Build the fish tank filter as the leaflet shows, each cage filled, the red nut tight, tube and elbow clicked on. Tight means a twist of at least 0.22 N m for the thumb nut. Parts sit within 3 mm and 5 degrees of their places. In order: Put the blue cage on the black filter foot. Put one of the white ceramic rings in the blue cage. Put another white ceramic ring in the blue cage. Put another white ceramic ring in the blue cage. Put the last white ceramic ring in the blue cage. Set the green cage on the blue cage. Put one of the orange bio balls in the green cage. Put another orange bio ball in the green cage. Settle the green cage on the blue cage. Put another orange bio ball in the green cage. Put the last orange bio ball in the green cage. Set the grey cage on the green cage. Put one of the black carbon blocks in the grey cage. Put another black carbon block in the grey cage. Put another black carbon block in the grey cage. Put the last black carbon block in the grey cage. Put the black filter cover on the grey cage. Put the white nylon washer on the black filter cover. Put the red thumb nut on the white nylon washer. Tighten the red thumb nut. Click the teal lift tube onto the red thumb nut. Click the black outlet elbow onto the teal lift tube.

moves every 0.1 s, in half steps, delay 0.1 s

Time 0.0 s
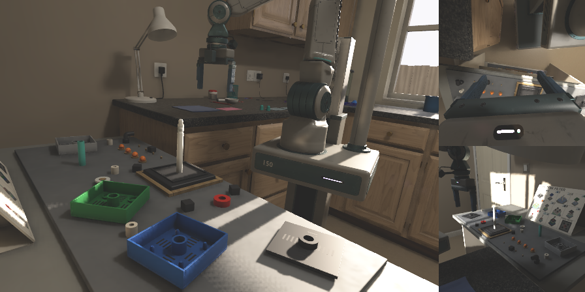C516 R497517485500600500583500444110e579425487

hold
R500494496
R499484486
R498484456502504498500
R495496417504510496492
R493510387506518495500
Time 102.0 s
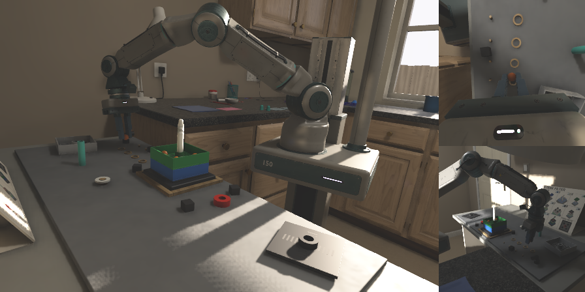C516 R427559475516598486436500423018e493470457

R601468420500508498500
R603472418500508498500e587428449
R603474418500508498500
R603474416500508500500
R603474418502510500500
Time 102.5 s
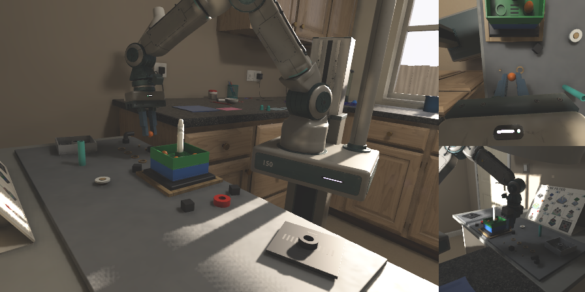C516 R453551453515598485430499428018e515449444

R603478420500510498500
R599484422500508498500
R586492431500506498500
R554510456
R519524484
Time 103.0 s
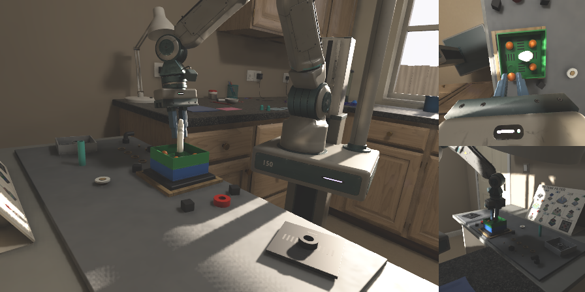C516 R477547433514598484425500434018e537436441

R500520498
hold
hold
hold
hold
hold
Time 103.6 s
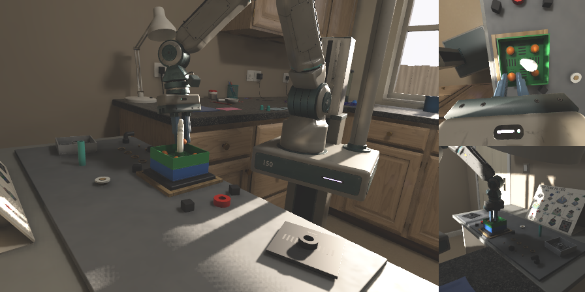C516 R478550433514598484425500434018e537437440

hold
R498506500
R498510500
R498516500
R500522500
R500524500
R500522500
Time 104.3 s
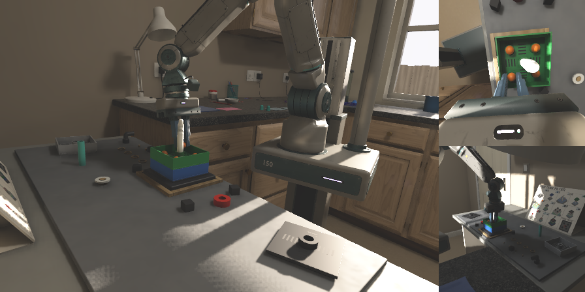C516 R478554432514598484425500434018e535438439

R500514500
R500508500
hold
hold
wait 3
R500500500500500500510
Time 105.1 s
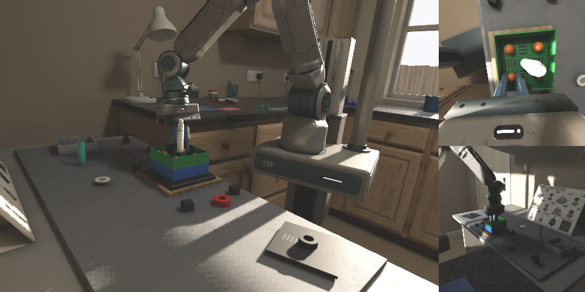C516 R478557432514598484425500434017e534439438

R500500500500500500504
hold
hold
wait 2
R500492500
R500480500
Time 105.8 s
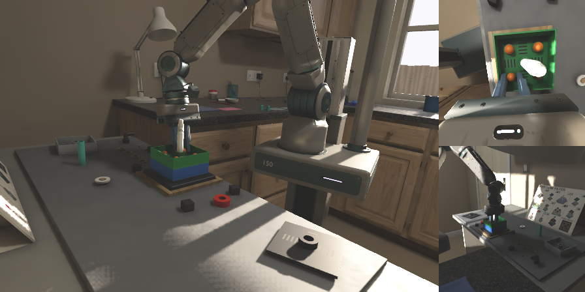C516 R478557432514598484425500434021e534439438

R500462500
R494448501
R465448505498506500500
R433458510498514498500
R402478524494530496500
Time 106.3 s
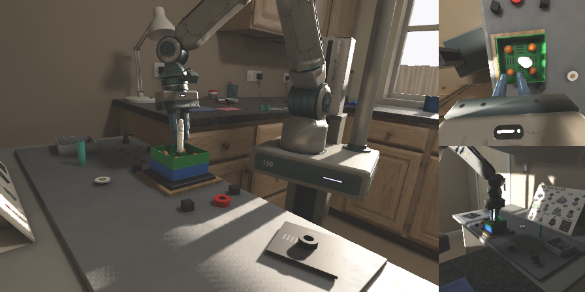C516 R475547433513598483424499435021e537436441

R385494537492546495503
R376504548488556495500e410558500
R375510550488558495504
R377516554488560497500
R379518556486560499503
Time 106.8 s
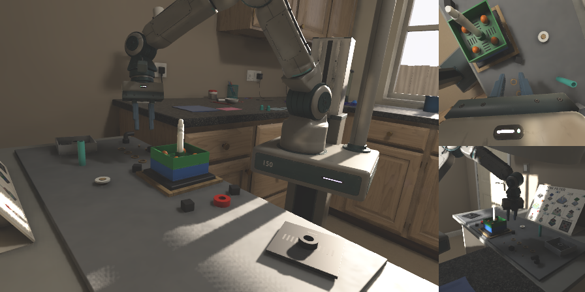C516 R447545443509596472405500469029e518449441

R379518558486560501500
R379518556486560503504
R379518556488560503500
R379518556488560505500
R379518556487560507500
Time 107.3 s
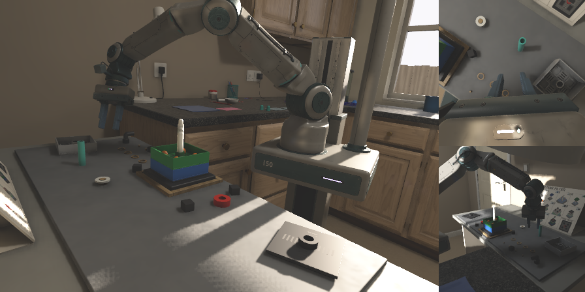C516 R416549458491592461402500522036e498465451

R381520554487558507500
R396522549491546507500
R414526539496530506503
R450528522498516504500e476552520
R479528508
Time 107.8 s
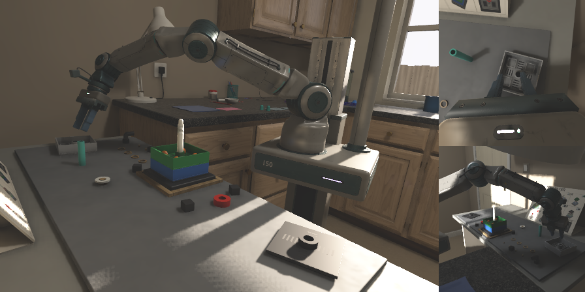C516 R387556472470588462421499561039e485486464

hold
R500504498
hold
hold
R500500500
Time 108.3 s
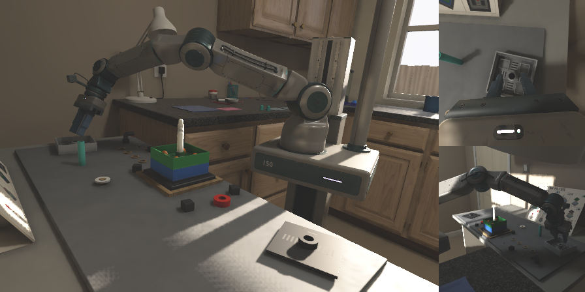C516 R386559472469587462422499562039e484487464

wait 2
R500510498
R500520498
R500532498
R500536500
R500532500
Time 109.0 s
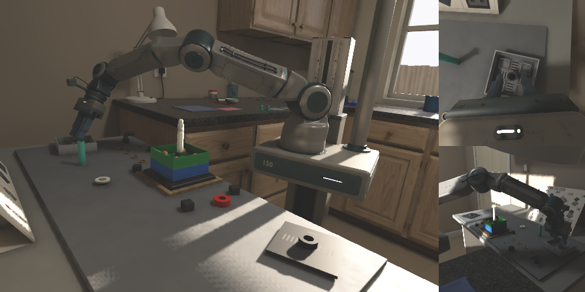C516 R386562472469587462422499562039e484488464

R500522498
R500510500
R500502500
hold
R500500500500500500478
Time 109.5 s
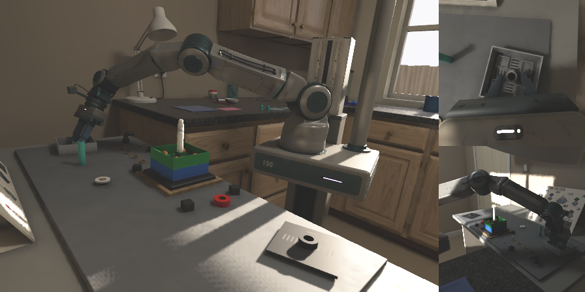C516 R385567472469587462422499562039e483491464

R500500500
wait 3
R500500500500500500492
hold
hold
R502482500
R508462497
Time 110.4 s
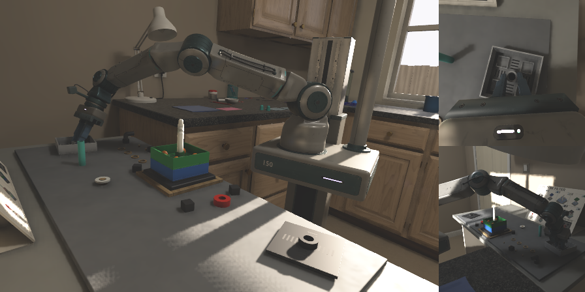C516 R385567472469587462422499562023e483491464

R538438483
R571428466500498500500
R596428454500496500500e567388437
R608438451500494500500e577394440
R613446449500494498500
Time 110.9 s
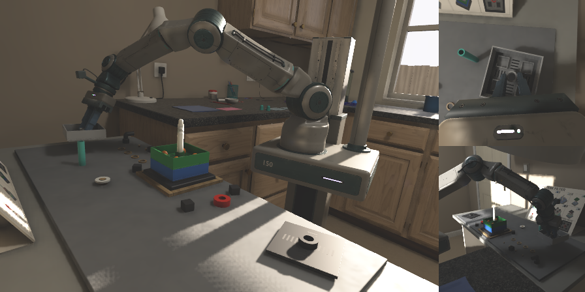C516 R398553466468587462421498562023e492472455

R615448447500494498500
R617450448500494498500
R617450448500494498500
R615450447500494498500
R615450449
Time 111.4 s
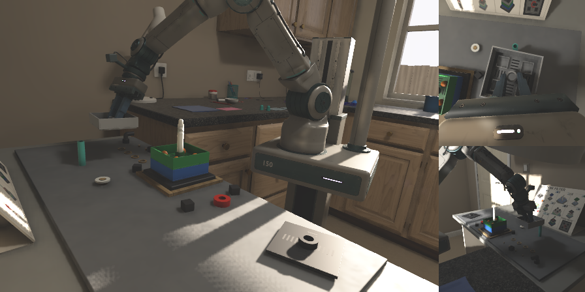C516 R427540452470587460418499558023e516447446

R615450447500494498500
R615450447
R615454445500494500500
R615460443500494500500
R610472435
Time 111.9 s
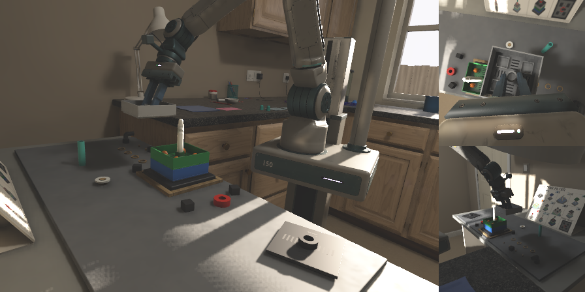C516 R456527438472587459416499555023e547430452

R596488432500496498500
R569504444
R539512463
R515510483
R504504494
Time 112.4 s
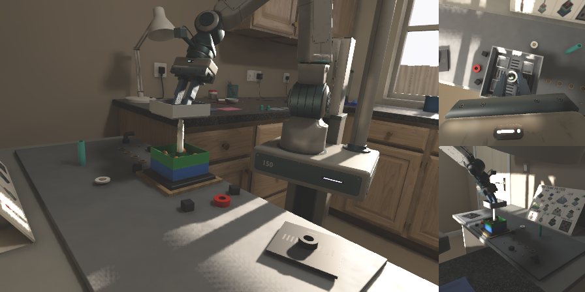C516 R477525423474587458415499552023e563424466

hold
hold
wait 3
R500504500
R500510498
R500520498
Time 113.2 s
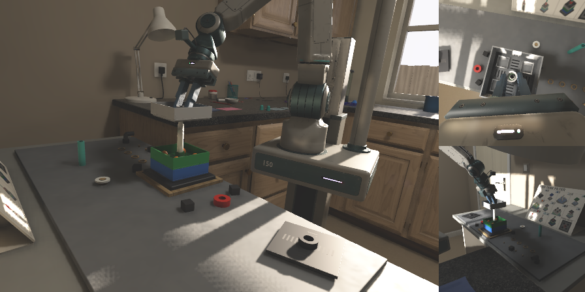C516 R478527422474587458415500552023e563424465

R500528500
R500542500
R500556500
R500568500e463516443
R500568500
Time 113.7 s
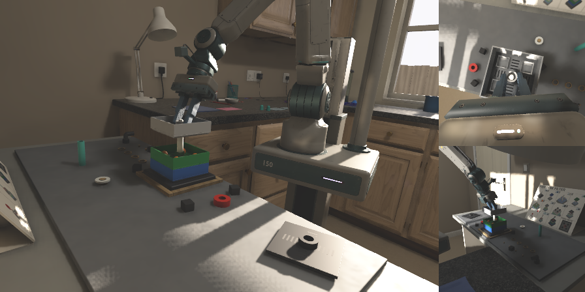C516 R478537422474587458415500552023e558426458

R502556500
R500538502
R500520502
R502510500
hold
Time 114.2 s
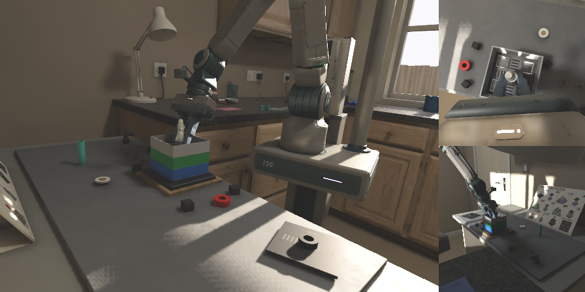C516 R478548422474587458415499552023e550430448

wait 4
R500500500
hold
hold
hold
R500500500500500500510
R500500500500500500507
hold
hold
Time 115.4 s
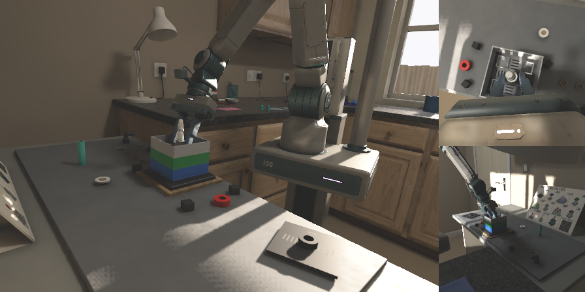C516 R478548422474587458415499552030e550430448

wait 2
R500492500
R500482502
R501468514500498500500
R508458527502494498500
R534464527510480495500
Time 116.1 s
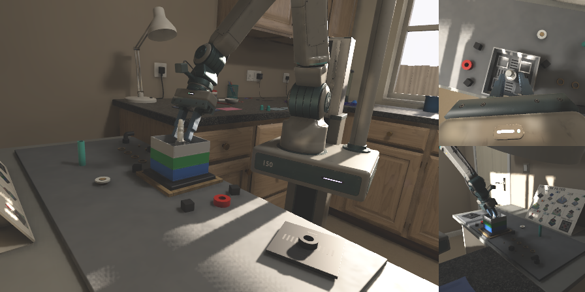C516 R478544424474587458414500551030e552428451

R565478513521466492503
R586498475529456490500
R596508436533452491504
R600514414533448493500
R598518414533448495500
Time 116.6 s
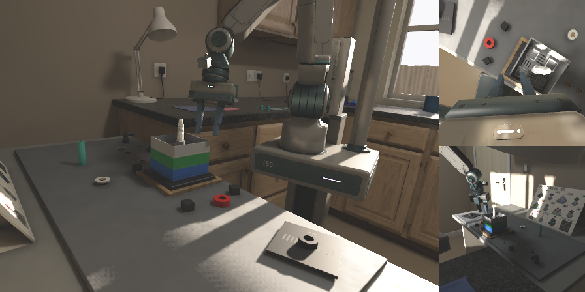C516 R497541418493596472402498519035e561425458

R584542427534450499500
R565570441532452501500
R537588465526460502500
R513586489518472503500
R502562502508486503500
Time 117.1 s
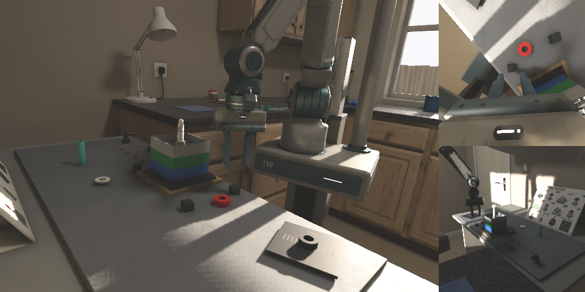C516 R513556403499600498402499478035e563431438

R500538502502494500500
R500516502
hold
hold
hold
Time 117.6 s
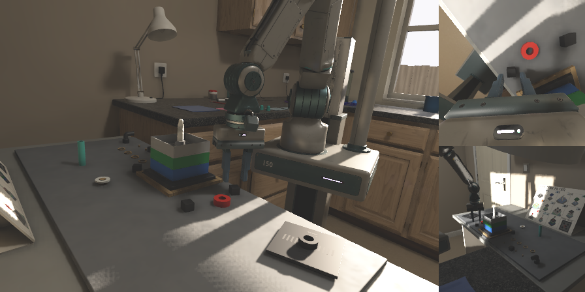C516 R513564403499600500403499474035e560435429

hold
R500506498
R500514498
R500522500500502500500
R500526500
R500522500
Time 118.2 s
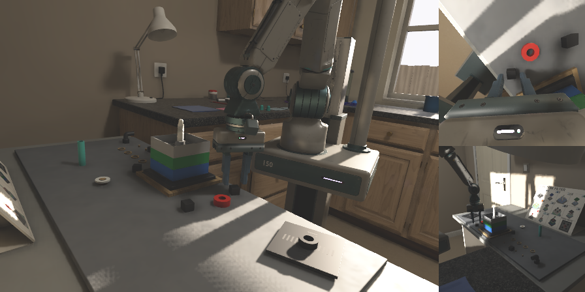C516 R513566403499600500403499474035e559436428

R502516500
R502508502
hold
hold
R500500500500500500478
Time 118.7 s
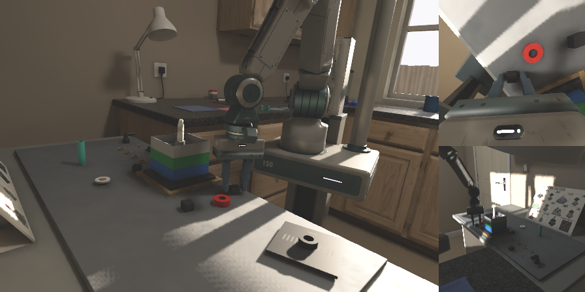C516 R513570403499600500403499475035e557438425

hold
hold
hold
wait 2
R498482500500500500490
R496460502500498500500
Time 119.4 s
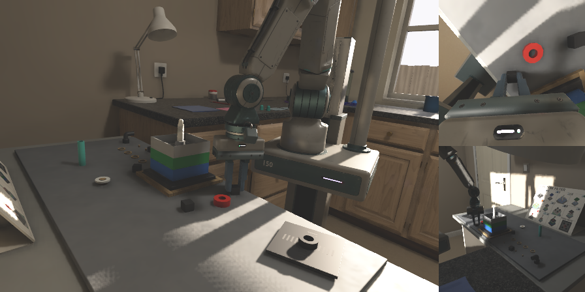C516 R513570403499600500403499475021e557438425

R487426509504486498500
R472402520510476495500
R447394536515470493500
R428402548517466493500
R417410557518464496500
